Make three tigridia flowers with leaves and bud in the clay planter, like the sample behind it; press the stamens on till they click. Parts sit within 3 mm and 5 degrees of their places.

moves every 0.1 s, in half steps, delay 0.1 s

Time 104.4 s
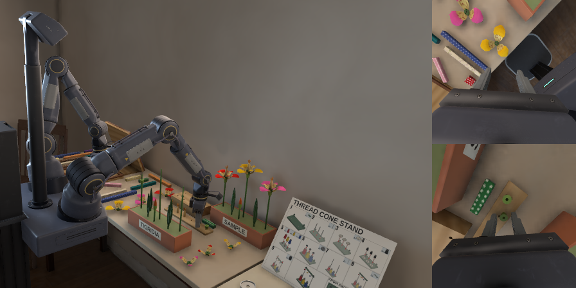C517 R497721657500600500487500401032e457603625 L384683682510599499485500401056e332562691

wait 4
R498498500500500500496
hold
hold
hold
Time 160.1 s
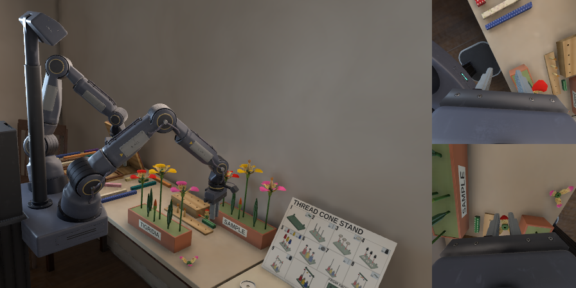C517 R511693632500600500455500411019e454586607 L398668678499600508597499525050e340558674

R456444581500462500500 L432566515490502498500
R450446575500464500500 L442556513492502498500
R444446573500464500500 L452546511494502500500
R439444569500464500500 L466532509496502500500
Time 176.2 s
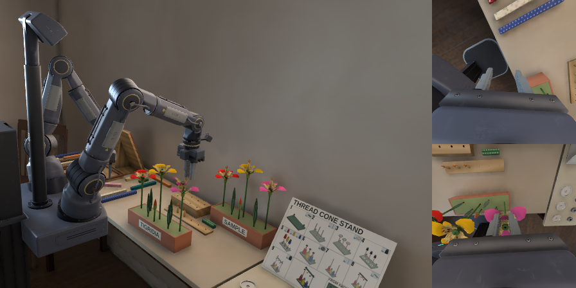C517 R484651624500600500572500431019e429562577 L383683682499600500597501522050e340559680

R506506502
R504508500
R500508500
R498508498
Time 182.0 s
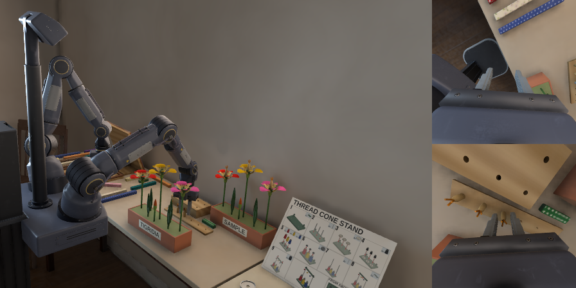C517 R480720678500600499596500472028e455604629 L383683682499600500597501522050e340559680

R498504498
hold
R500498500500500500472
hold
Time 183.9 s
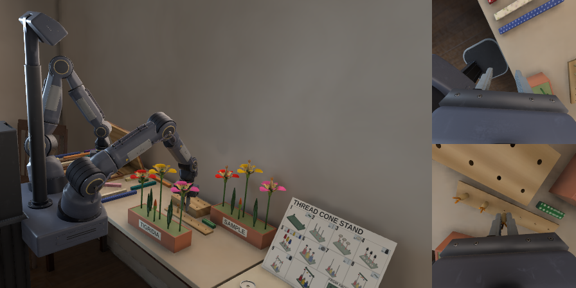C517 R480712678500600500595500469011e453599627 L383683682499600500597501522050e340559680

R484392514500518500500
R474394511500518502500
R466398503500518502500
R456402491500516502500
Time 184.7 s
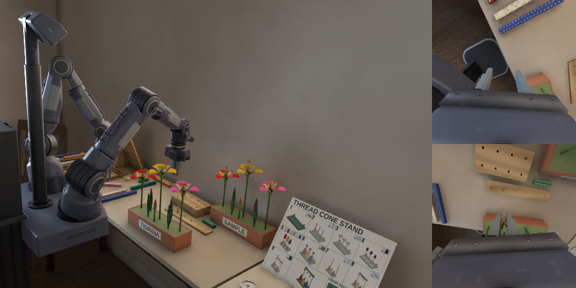C517 R466669678499600501584502446011e437574614 L383683682499600500597501522050e340559680

R419442458500518502500
R411460456500518502500
R407480458500516502500
R415500466500510500500
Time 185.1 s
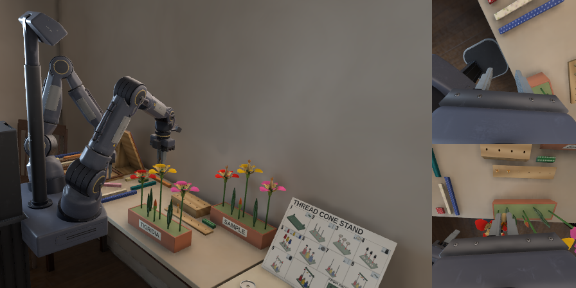C517 R448657669498600502576503435011e427563601 L383683682499600500597501522050e340559680

R429512475500506500500
R450516483
R468512489
R484506494
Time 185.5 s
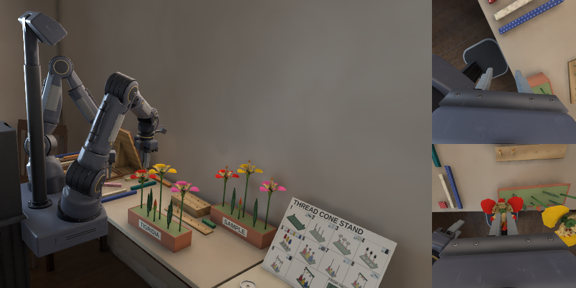C517 R433658663498600502572503431011e422560595 L383683682499600500597501522050e340559680

hold
hold
hold
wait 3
R500508500
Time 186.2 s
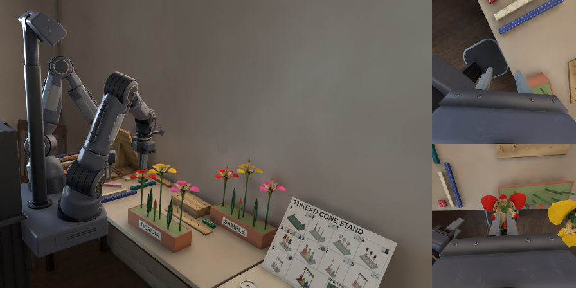C517 R431659663498600502572503431011e421560595 L383683682499600500597501522050e340559680

R500516502
R502518500
R502514500
R500510500
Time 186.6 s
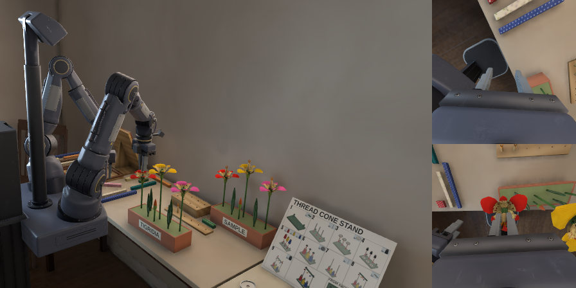C517 R432663663498600502572503431011e422561598 L383683682499600500597501522050e340559680

R498508500
R498508498
R498506498
R500506498
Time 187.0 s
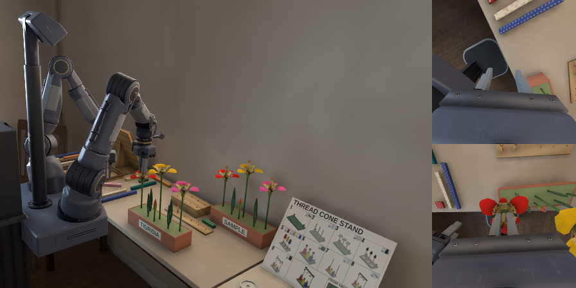C517 R432665663498600502572503431011e422561598 L383683682499600500597501522050e340559680

R500504498
hold
hold
hold
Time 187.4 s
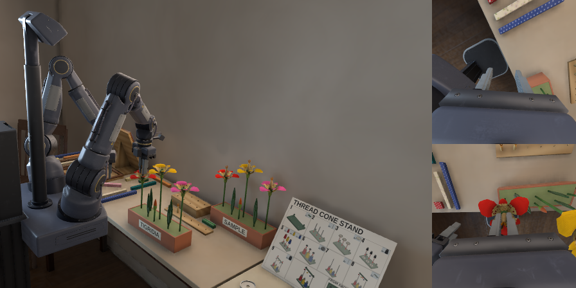C517 R432666663498600502572503431011e423561599 L383683682499600500597501522050e340559680

R496498498500502500500
R496500496498502500500
R496506496
R498512498
R498516498
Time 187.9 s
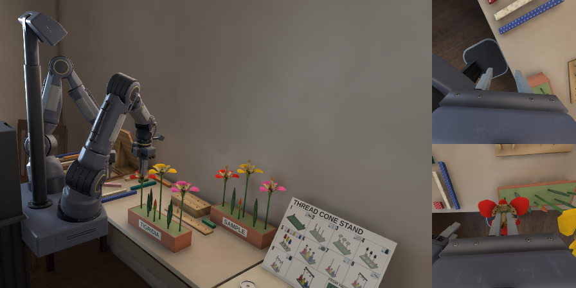C517 R431666663498600501572503430011e422561600 L383683682499600500597501522050e340559680

R498520496
R498520496
hold
R500512494
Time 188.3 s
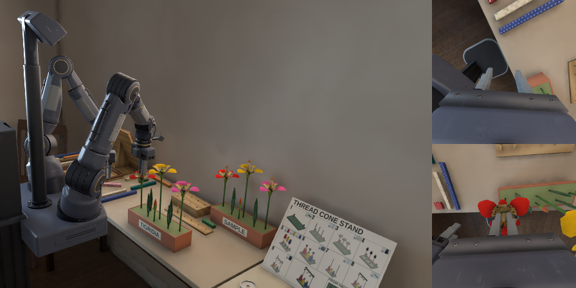C517 R431667663498600502572503430011e423561600 L383683682500600500597500522050e341559680

R500502494
R500494496
R498488496
hold
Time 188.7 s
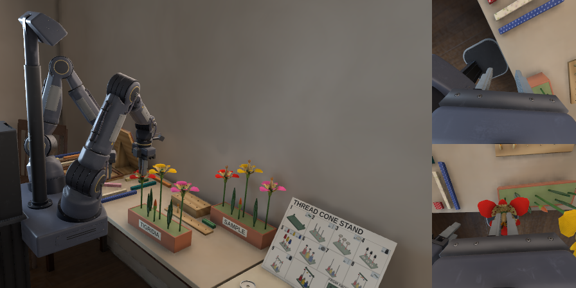C517 R432666663497600502572503430011e422561599 L383683682499600500597501522050e340560680

hold
hold
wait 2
R498498498498500500500
R500498498498500500509
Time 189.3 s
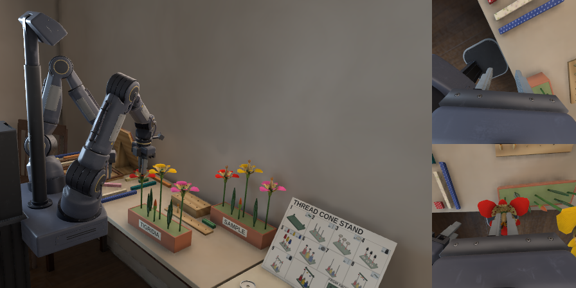C517 R431665663498600502572503430011e422561599 L383683682499600500597501522050e340559680

R502500498496500496500
R502502498496500492500
R502502498
R502502498498500496509
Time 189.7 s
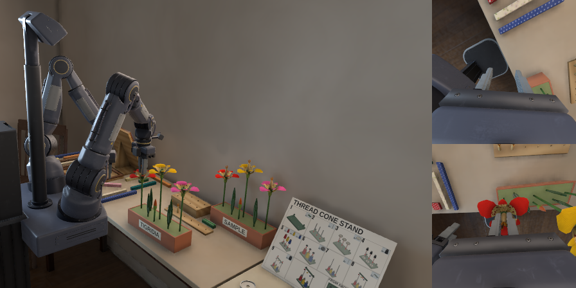C517 R432665663500600500572500430012e422561600 L383683682499600500597501522050e340559680

R502502498498502498509
R500502498500500498510
R500502498500500498508
R498500498
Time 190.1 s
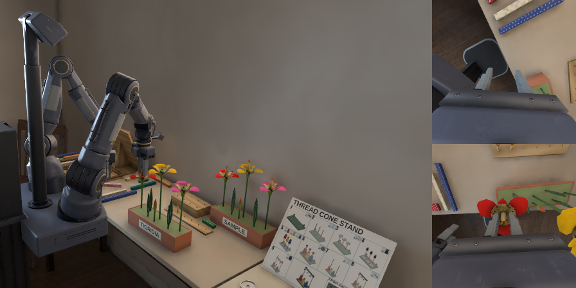C517 R432666663501600500572499430023e422561600 L383683682499600500597501522050e340559680

hold
hold
hold
hold
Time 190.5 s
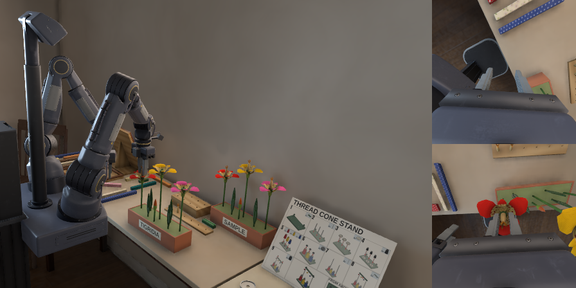C517 R432666663501600499571499430021e421561601 L383683682499600500597501522050e340559680

hold
hold
hold
hold
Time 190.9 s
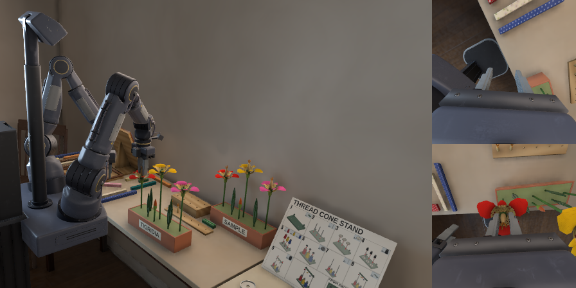C517 R432666663501600499571499430021e421561601 L383683682499600500597501522050e340559680

hold
R500482498
R498462498
R498452498
R498450500500496500500
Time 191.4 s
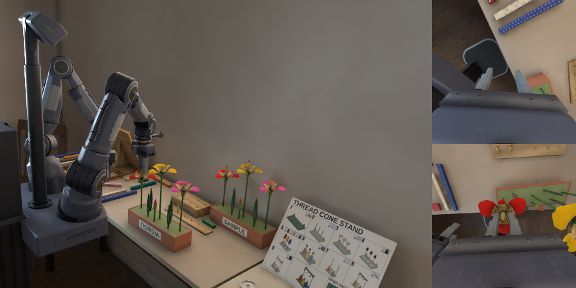C517 R432661663502600500571499430021e420560597 L383683682499600500597501522050e340559680

R504446510500486500500
R510446520500476500507
R521454536500468502500
R531466549500464502500
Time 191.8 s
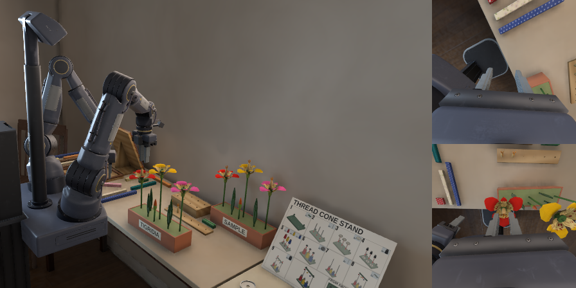C517 R433651665502600500578499437021e420560595 L383683682499600500597501522050e340559680

R535490557500464500500
R537510557500464498500
R535530551500464500500
R533544543500464500500
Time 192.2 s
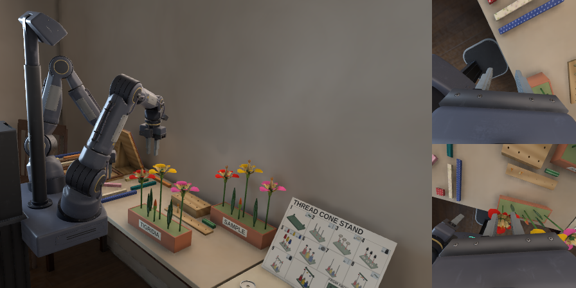C517 R441648677501600500592499461028e425564605 L383683682499600500597501522050e340559680

R531556537502464500500
R527560531502464500500
R525562525502464500500
R522564522500464500500
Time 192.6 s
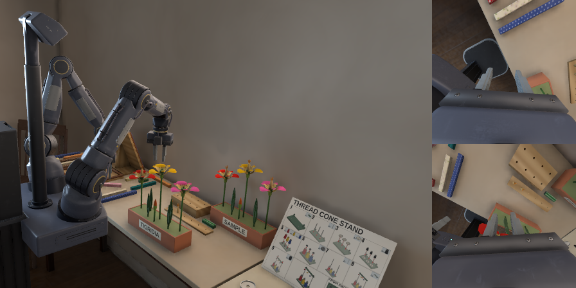C517 R448660686500600500599500487028e431571615 L383683682500600500597500522050e340559680

R520566518500464500500
R520568516502464500500
R520568514502464498500
R518568512500464498500
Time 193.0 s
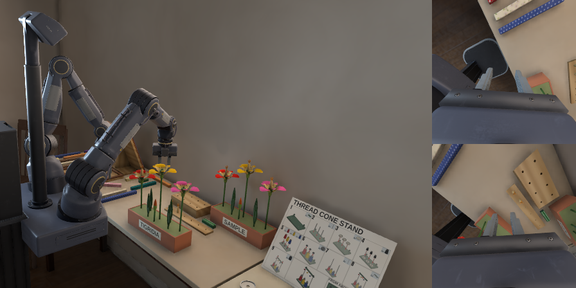C517 R454676691500600500598500519028e439581624 L383683682500600500597500522050e340559680

R520568510500466500500
R520568510500466500500
R520570508500464500500
R520570508502464500500
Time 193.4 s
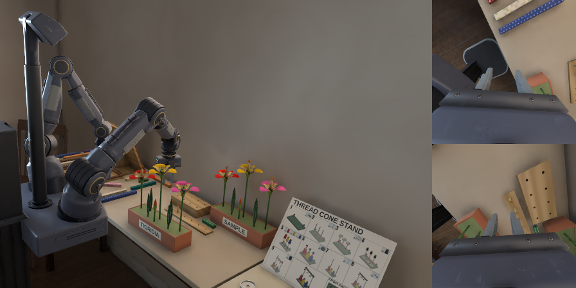C517 R458690693500600500591500541028e443589629 L383683682500600500597500522050e340559680

R518566508502466500500
R516560508500468500500
R514544506500476500500
R508528502500484500500
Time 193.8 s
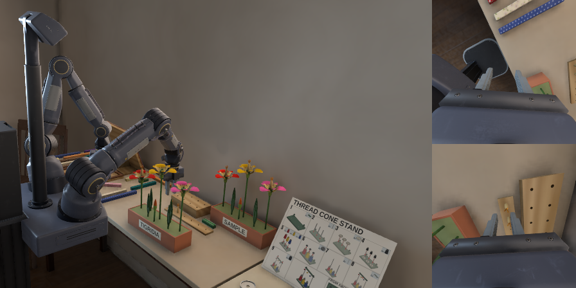C517 R462705695500600500577500563028e449600633 L383683682500600500597500522050e340559680

R504512500
hold
hold
R498498498
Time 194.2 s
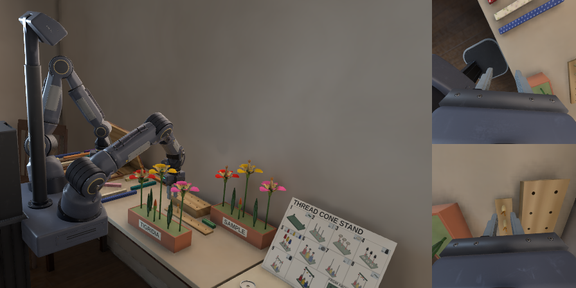C517 R463709696500600500573501569028e450603634 L383683682500600500597500522050e340559680

hold
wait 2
R498514500
R498530500
R500544498502500498500
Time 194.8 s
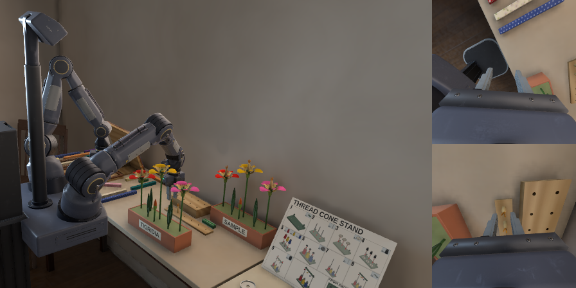C517 R463712696500600499573501569028e450605635 L383683682499600500597501522050e340559680

R500548498
R498538498
R498524498
R498512498
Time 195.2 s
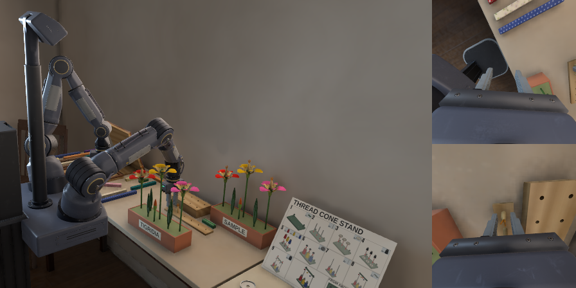C517 R463720696500600500573499569028e451609637 L383683682499600500597501522050e340559680

hold
hold
R498498498500500500472
hold
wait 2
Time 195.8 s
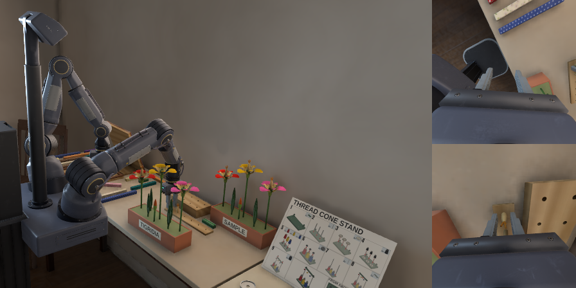C517 R463721696500600500573499569022e451611638 L383683682499600500597501522050e340559680

hold
R500498500
hold
hold
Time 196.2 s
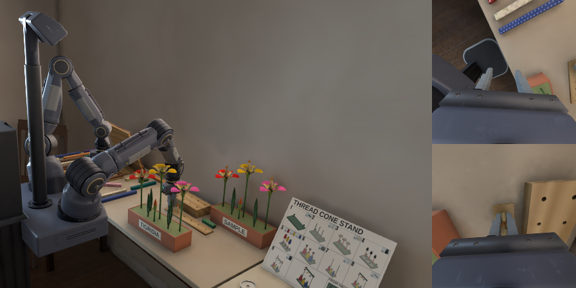C517 R463721696500600500573499569011e451611638 L383683682499600500597501522050e340559680

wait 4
R500480498
R500458494
R506434484500506500500
R513418472500510500500
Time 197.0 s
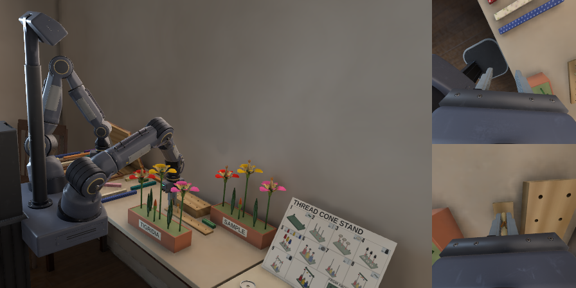C517 R463715695501600500573499568011e450605635 L383683682499600500597501522050e340559680

R519408462500514500500
R521406454500516500500
R523406450500516500500
R523410446500516500500
